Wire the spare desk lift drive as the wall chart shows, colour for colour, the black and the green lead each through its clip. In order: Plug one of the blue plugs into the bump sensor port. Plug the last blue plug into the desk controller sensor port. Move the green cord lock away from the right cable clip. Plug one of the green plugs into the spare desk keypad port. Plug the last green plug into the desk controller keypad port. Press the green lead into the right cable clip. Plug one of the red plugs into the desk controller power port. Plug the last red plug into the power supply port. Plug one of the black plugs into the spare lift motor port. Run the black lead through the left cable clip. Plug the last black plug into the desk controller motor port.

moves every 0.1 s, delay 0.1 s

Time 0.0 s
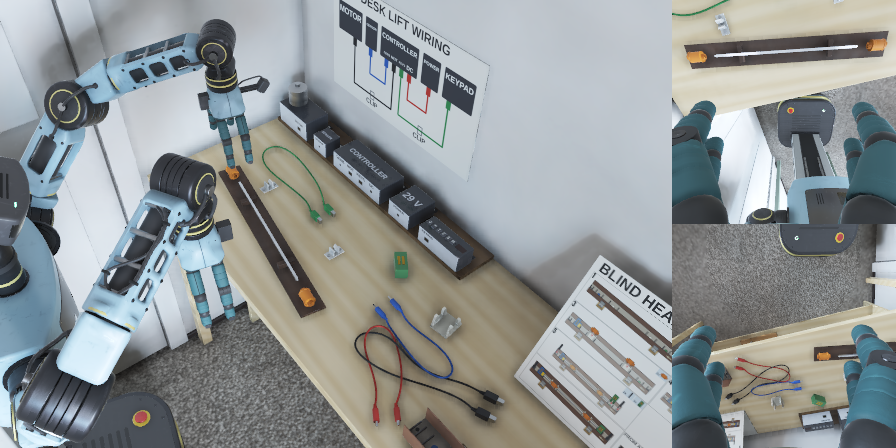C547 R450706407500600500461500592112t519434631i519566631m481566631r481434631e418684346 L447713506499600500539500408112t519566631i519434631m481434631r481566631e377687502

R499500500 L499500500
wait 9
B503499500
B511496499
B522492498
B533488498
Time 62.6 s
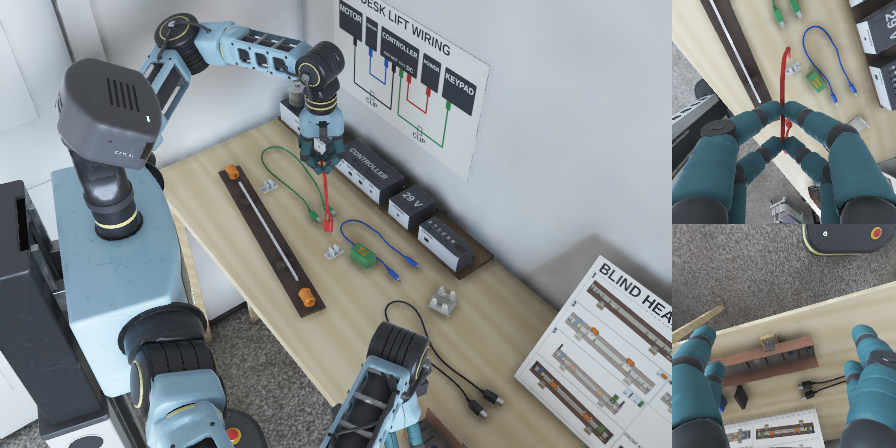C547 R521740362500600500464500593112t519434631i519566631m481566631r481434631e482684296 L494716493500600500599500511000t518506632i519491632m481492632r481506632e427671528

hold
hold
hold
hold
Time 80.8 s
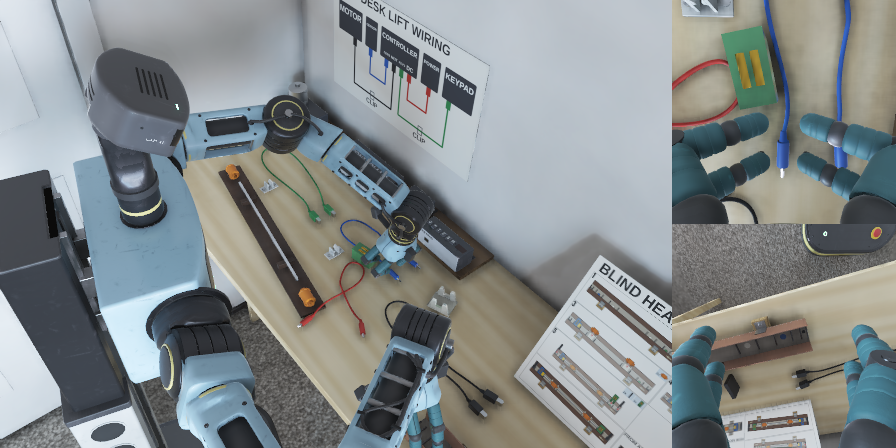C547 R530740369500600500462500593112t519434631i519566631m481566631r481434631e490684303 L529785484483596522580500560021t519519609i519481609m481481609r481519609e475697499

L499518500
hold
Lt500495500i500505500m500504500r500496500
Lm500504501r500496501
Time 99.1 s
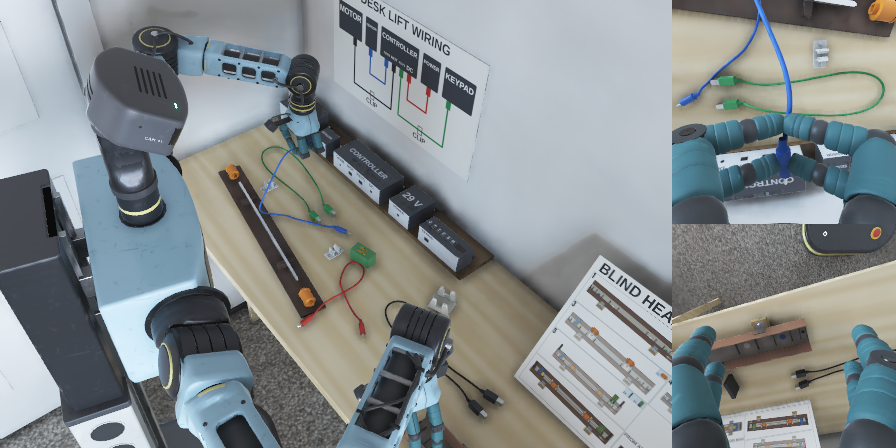C547 R529740369500600500462500593112t519434631i519566631m481566631r481434631e490684303 L479751543493600506447491584000t519506608i519494609m481490607r481511607e406685540

L478528557
L489541546
L500549534
L508555523
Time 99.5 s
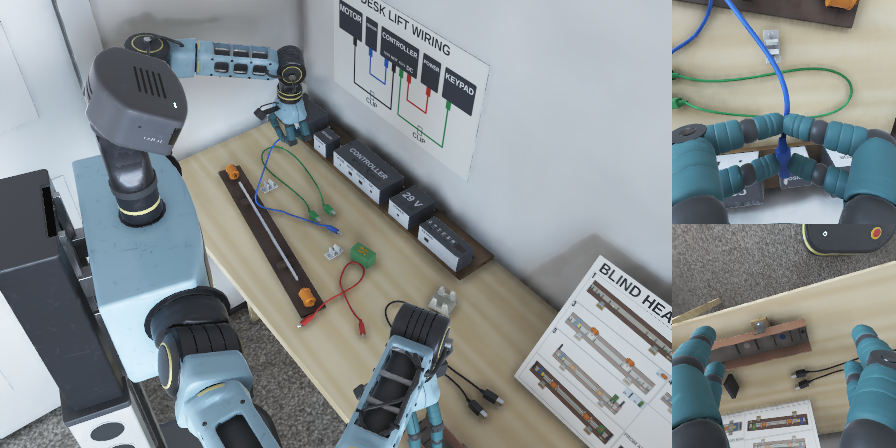C547 R529740370500600500462500593112t519434631i519566631m481566631r481434631e490684303 L471759564492599506446491583000t519506608i519494609m481490607r481511607e403688540

L512555517
L512549512
L511540509
L507526506
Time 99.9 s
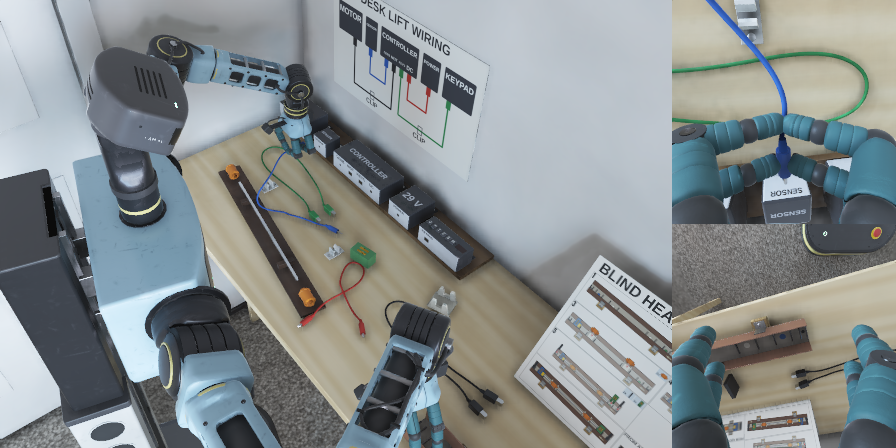C547 R529740370500600500462500593112t519434631i519566631m481566631r481434631e490684303 L474776570491599506446490583000t519506608i519494609m481490607r481511607e413690540

hold
hold
hold
hold
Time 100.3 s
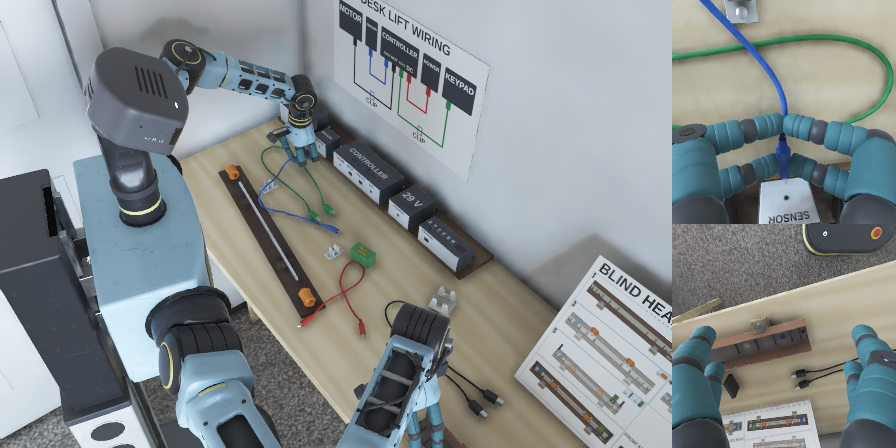C547 R529740370500600500462500593112t519434631i519566631m481566631r481434631e490684303 L475782572491599507446490583000t519506608i519494609m481490607r481511607e418692540

L504500503500500501500
L508500506499499502500
L510500507
L509499506
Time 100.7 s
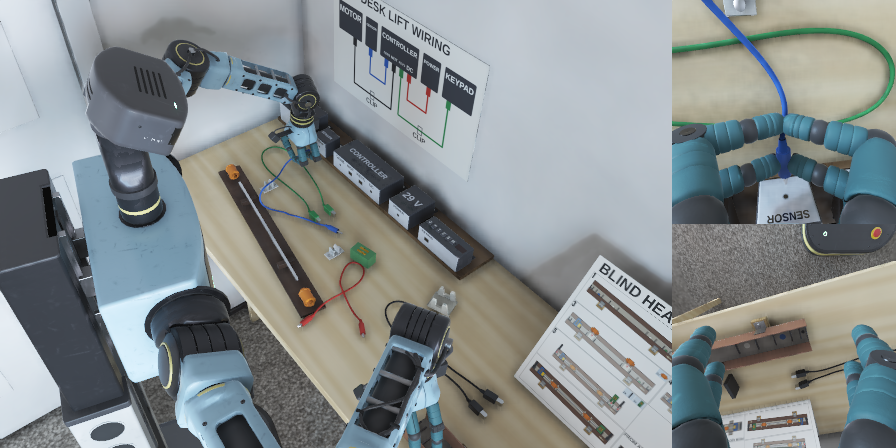C547 R529740369500600500462500593112t519434631i519566631m481566631r481434631e490684303 L477783573490599506446490583000t519506608i519494609m481490607r481511607e420693540

L506499503
hold
L501499500
hold
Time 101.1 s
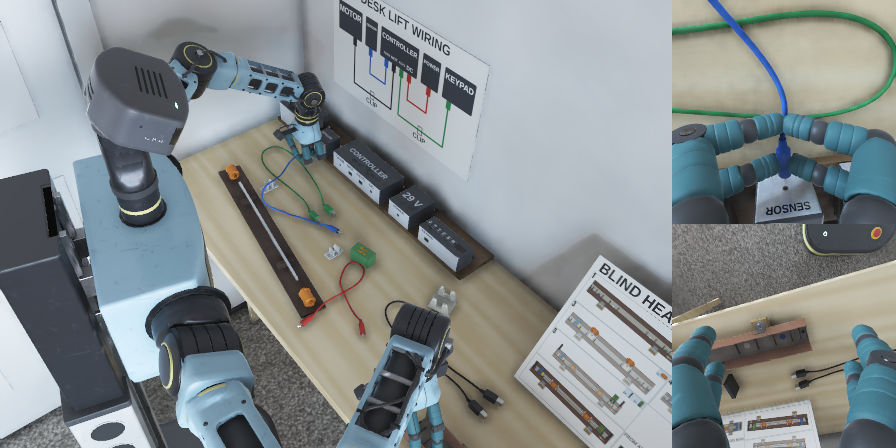C547 R529740370500600500462500593112t519434631i519566631m481566631r481434631e490684303 L479783575490599506445490583000t519506608i519494609m481490607r481511607e424693539

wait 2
L500499500
L502499501
L503499502500500501500
L503499503
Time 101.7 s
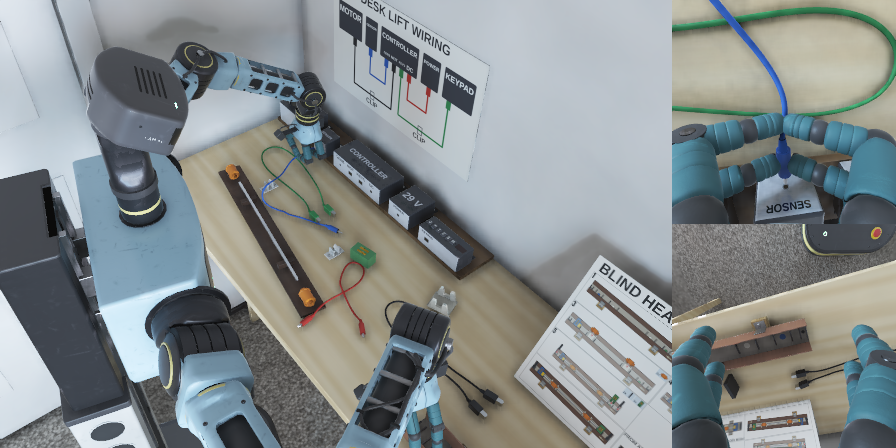C547 R529740369500600500462500593112t519434631i519566631m481566631r481434631e490684303 L479783575490599506445490583000t519506608i519494609m481490607r481511607e424693539

L502499502
L501499501500500500500
hold
hold
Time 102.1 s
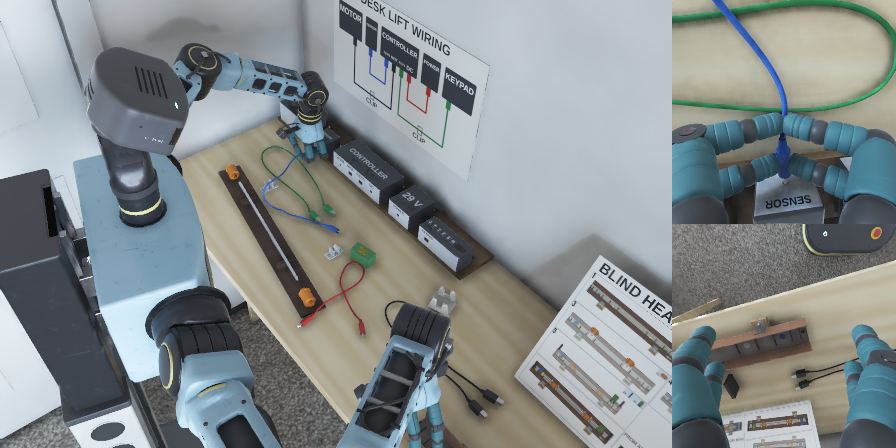C547 R529740369500600500462500593112t519434631i519566631m481566631r481434631e490684303 L480783576489599506445489583000t519506608i519494609m481490607r481510607e426694539

hold
L499500499
hold
hold
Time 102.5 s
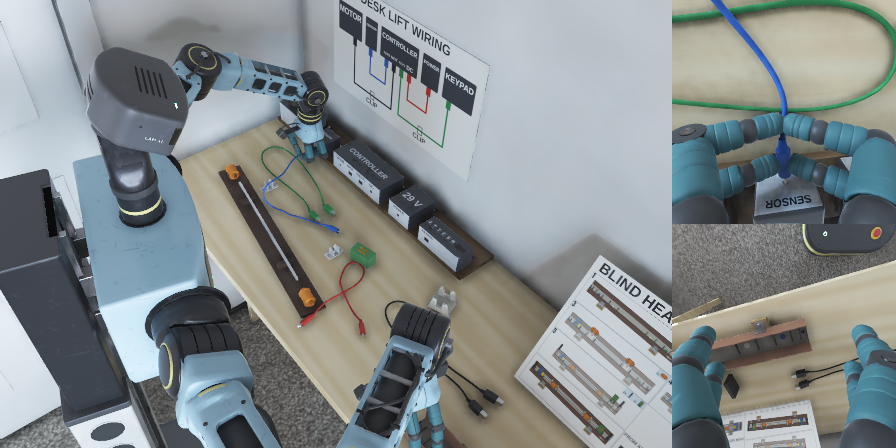C547 R529740369500600500462500593112t519434631i519566631m481566631r481434631e490684303 L480783576489599506445489583000t519506608i519494609m481490607r481510607e426694539

hold
hold
hold
L501499501
L502499502
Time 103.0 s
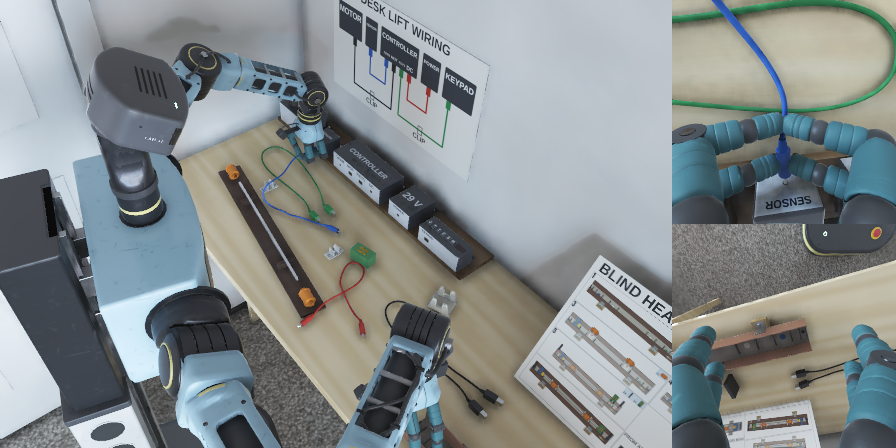C547 R529740369500600500462500593112t519434631i519566631m481566631r481434631e490684303 L480783575489599506445489583000t519506608i519494609m481490607r481511607e426694539

L503499503
L504500503
hold
hold
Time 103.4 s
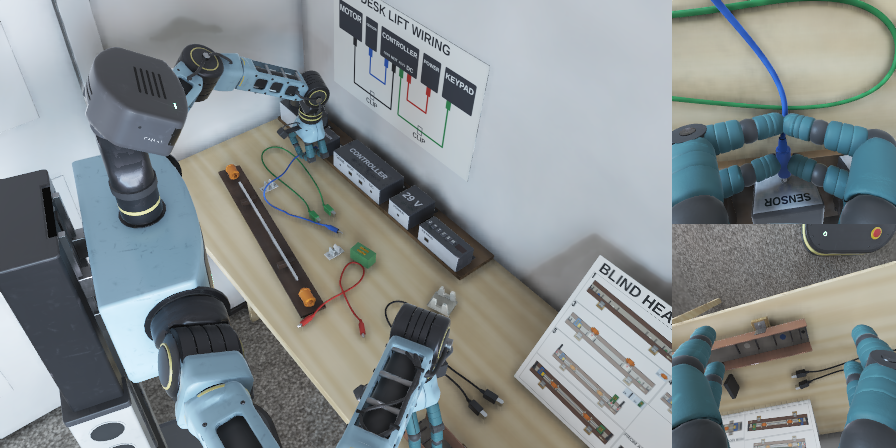C547 R529740369500600500462500593112t519434631i519566631m481566631r481434631e490684303 L481783576489599506445489583000t519506608i519494609m481490607r481510607e427694539

Li500517484
hold
hold
L502499502
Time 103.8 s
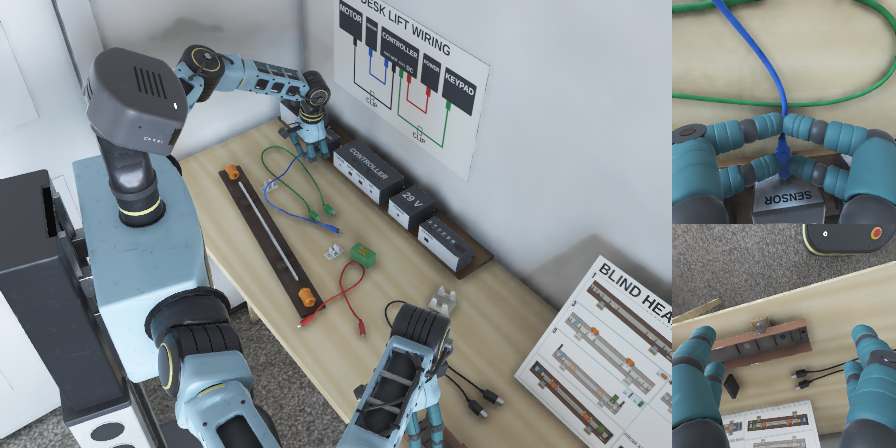C547 R529740369500600500462500593112t519434631i519566631m481566631r481434631e491684303 L481783576489599506445489583000t519506608i519494609m481490607r481510607e428694538

L504499503
L506499505
L507499506
L507500505
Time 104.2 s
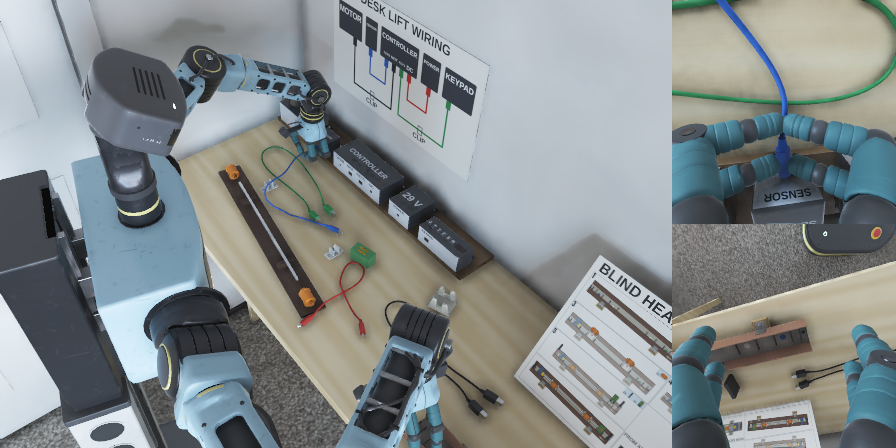C547 R529740369500600500462500593112t519434631i519566631m481566631r481434631e491684303 L482783577489599506445489583000t519506608i519494609m481490607r481510607e429695538

hold
L504500503
hold
hold
